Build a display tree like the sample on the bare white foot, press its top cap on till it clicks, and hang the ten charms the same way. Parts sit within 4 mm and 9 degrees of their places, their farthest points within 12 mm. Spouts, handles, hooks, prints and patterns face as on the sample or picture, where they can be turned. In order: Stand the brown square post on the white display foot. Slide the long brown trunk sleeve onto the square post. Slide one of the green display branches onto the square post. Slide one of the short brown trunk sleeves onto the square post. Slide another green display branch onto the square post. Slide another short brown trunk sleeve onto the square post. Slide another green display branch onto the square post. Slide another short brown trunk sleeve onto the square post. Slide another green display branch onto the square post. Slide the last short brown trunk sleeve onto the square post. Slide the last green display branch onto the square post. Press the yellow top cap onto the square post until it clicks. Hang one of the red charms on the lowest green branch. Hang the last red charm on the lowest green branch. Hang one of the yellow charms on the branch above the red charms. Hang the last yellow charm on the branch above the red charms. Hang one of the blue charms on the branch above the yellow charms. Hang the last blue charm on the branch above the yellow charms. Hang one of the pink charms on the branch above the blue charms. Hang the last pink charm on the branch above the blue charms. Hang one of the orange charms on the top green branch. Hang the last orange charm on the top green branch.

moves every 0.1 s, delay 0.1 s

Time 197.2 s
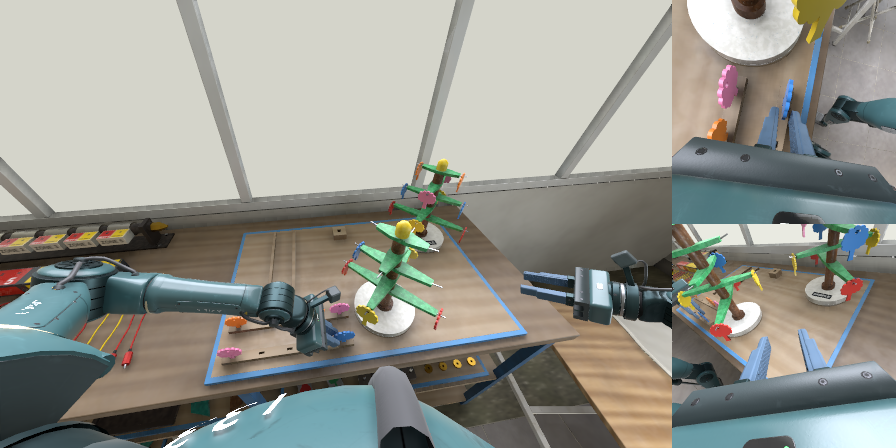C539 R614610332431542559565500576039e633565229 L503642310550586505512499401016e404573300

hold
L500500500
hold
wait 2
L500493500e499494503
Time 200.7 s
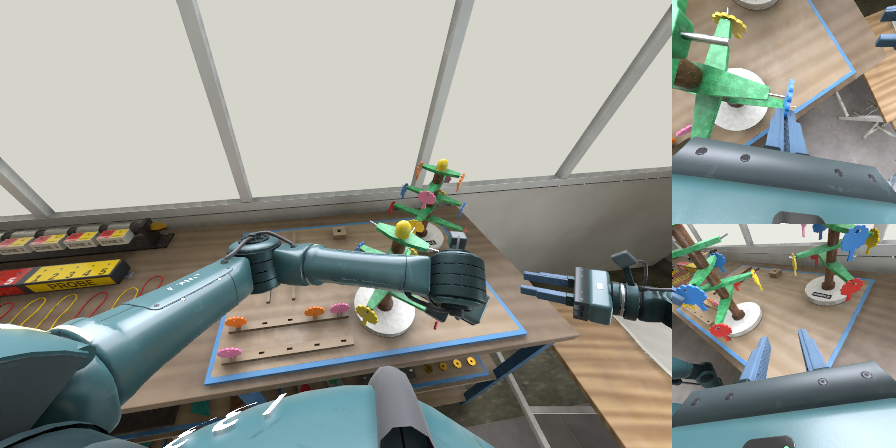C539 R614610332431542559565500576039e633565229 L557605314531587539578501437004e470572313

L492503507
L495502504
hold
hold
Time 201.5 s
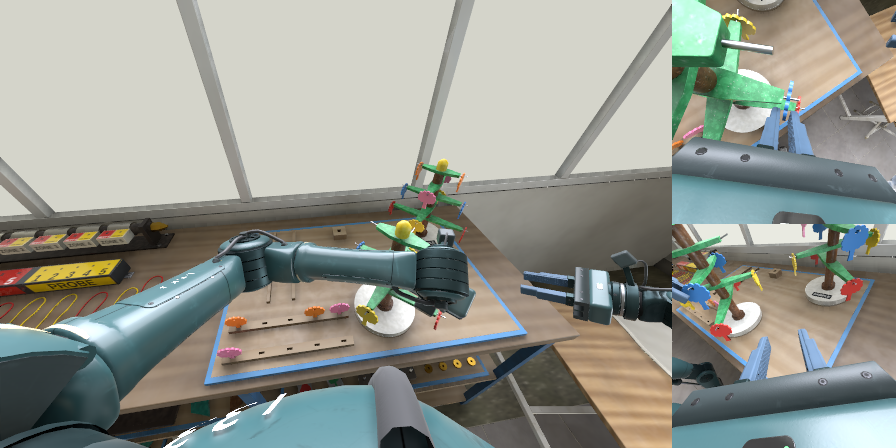C539 R614610332431542559565500576039e633565229 L554606317531587539578501437016e466572314

L499499499
L497494497
L494488494
L489483490499502500500
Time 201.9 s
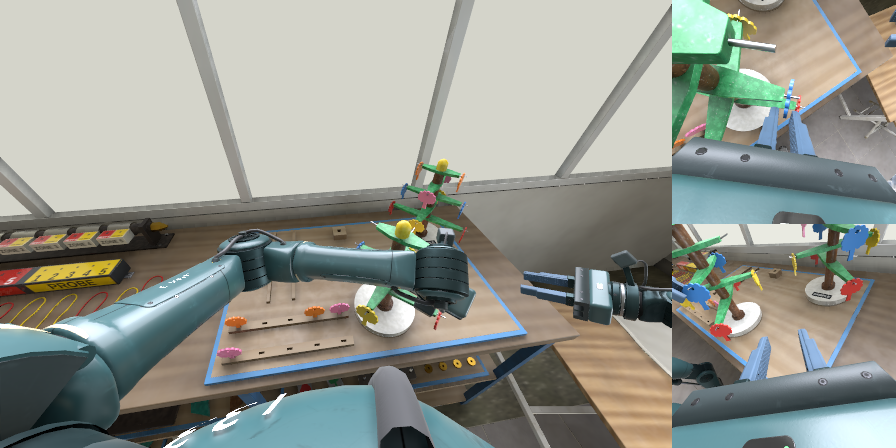C539 R614610332431542559565500576039e633565229 L553604316531587539578501437017e466572314

L482481487499504501500
L472488486499507501500
L463498487498511501500
L456508489497514502500
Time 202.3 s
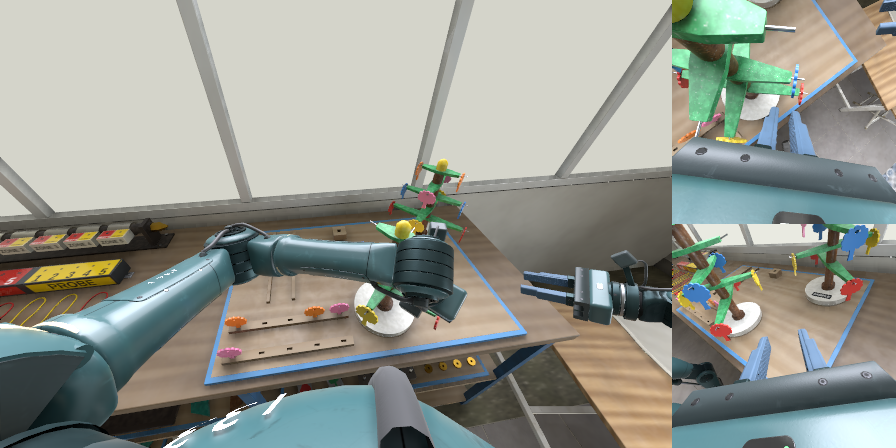C539 R614610332431542559565500576039e633565230 L544598311533587536573501431017e460570316

L452513491498517503500
L451516495498518503500
L452518500498518502500
L455520507499518501500
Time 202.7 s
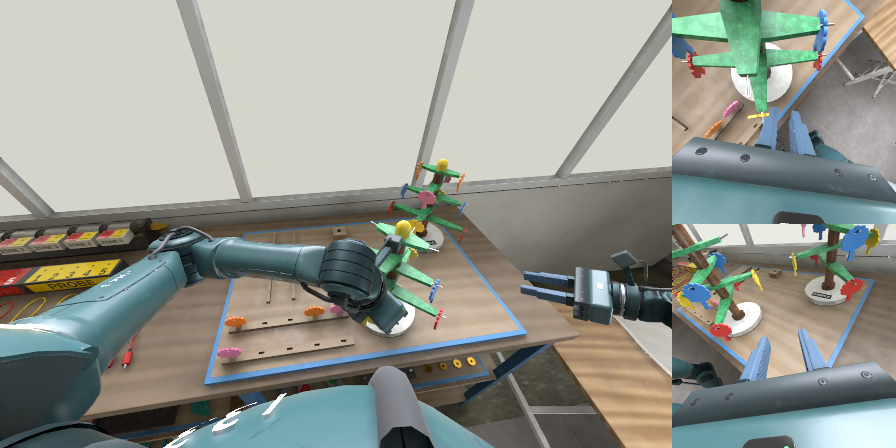C539 R614610332431542559565500576039e633565230 L525604308537590524554500416017e437572316

L458524513500518501500
L463528519500518500500
L469532525501517499500
L476534530501515497500
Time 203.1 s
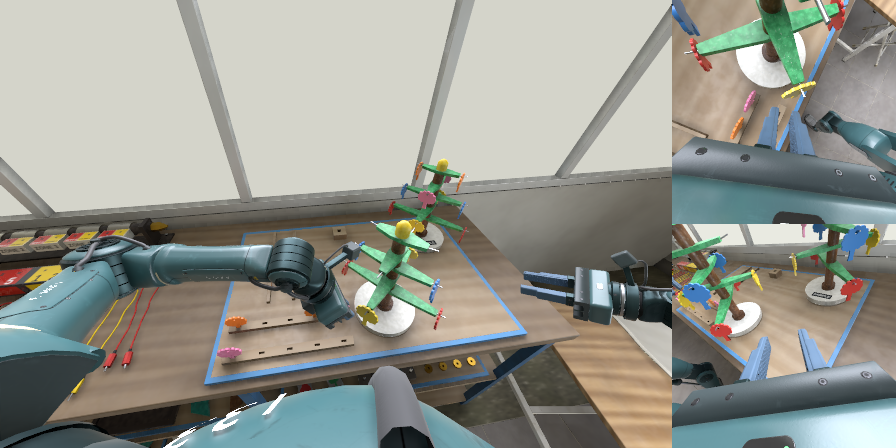C539 R614610332431542559565500576039e633565230 L508614314542590514531500405017e412569308

L482535532501512496500
L488532531501509496500
L493529526501507497500e499502498
L497523517501504498500
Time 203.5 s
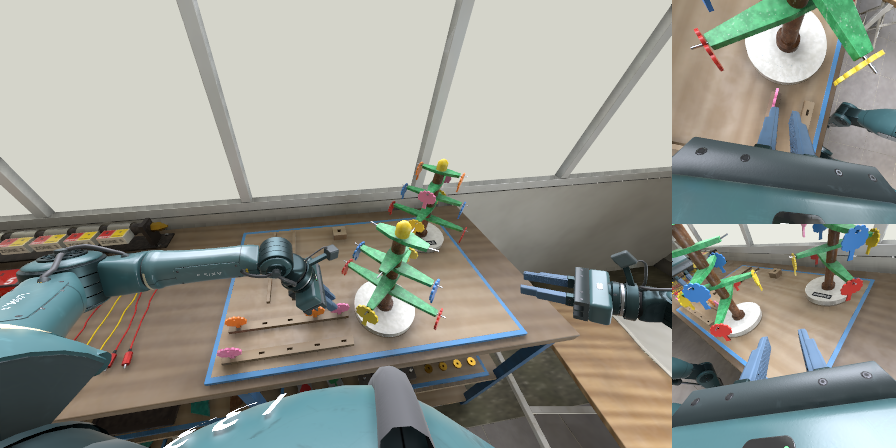C539 R614610332431543559565500576039e633565229 L501628326549587507516500401017e403569302

L499516508501502499500
L500509501
hold
L500500500
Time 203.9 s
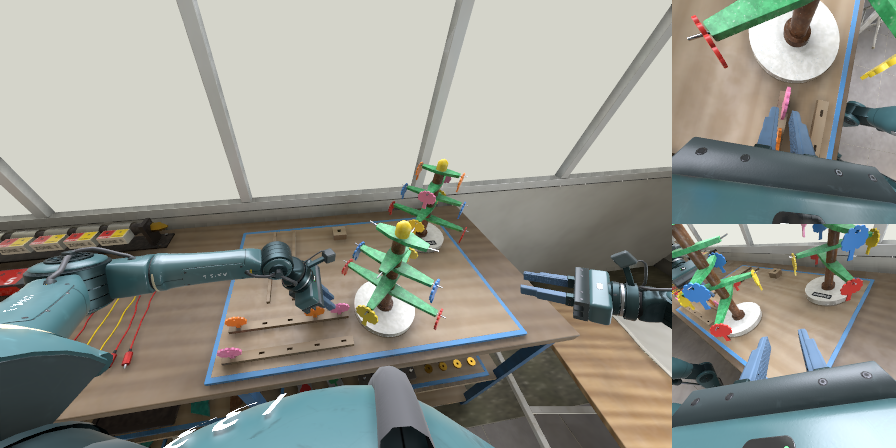C539 R614610332431543559565500576039e633565229 L501634329550586507513500401017e404570302

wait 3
L500505500500501500500
L499510499
L499516499
L500517499
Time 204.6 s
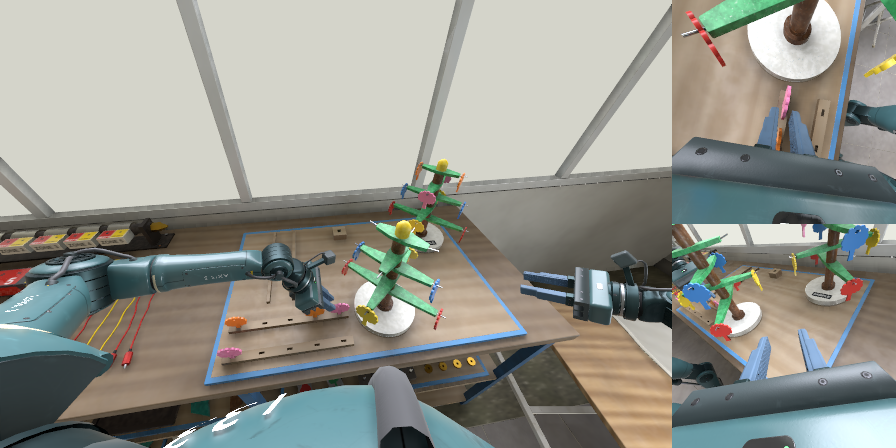C539 R614610332431542559565500576039e633565229 L501636329550586506512500401017e404571302

L500515499
L500510500
L500505500
L500502500
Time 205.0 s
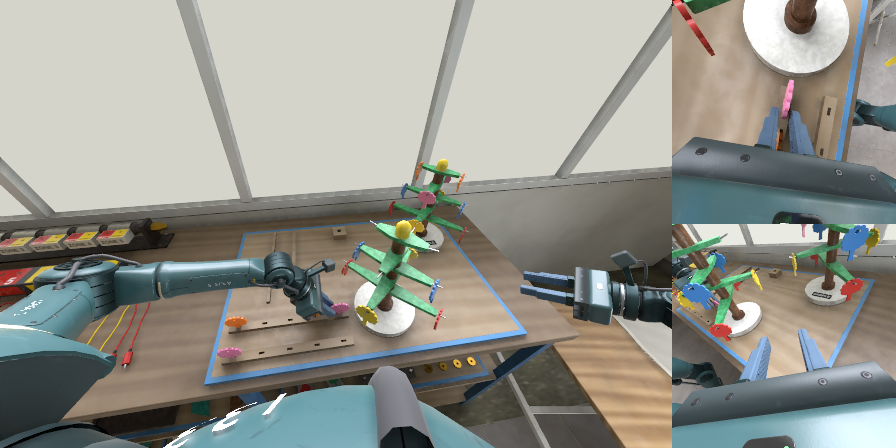C539 R614610332431542559565500576039e633565229 L501641329550586506512500401017e405574301

hold
L500500500500500500484
hold
hold
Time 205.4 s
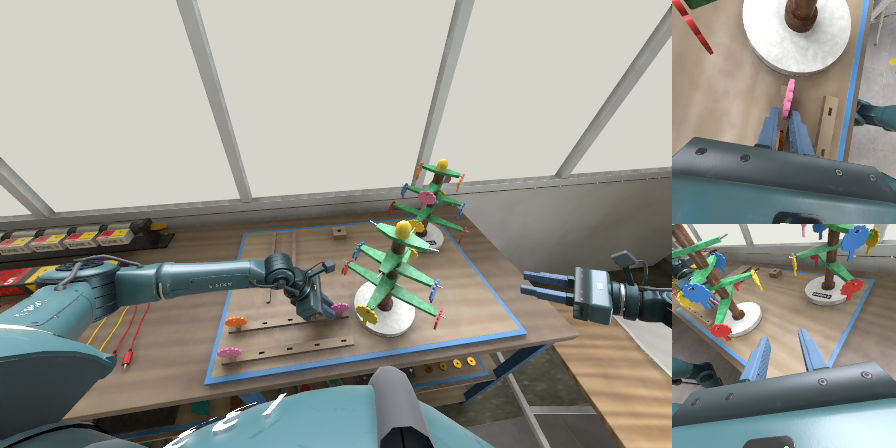C539 R614610332431542559565500576039e633565229 L501642329550586506512500401014e405574301

hold
hold
hold
L500492500
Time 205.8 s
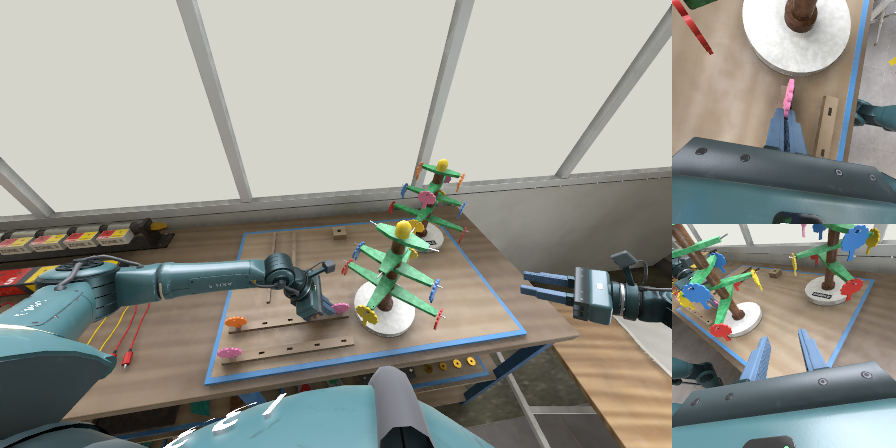C539 R614610332431542559565500576039e633565229 L501642329550586506512500401004e405574301

L500484500500501500500
L498473499500503500500
L497466497499505500500
L494466494499508501500
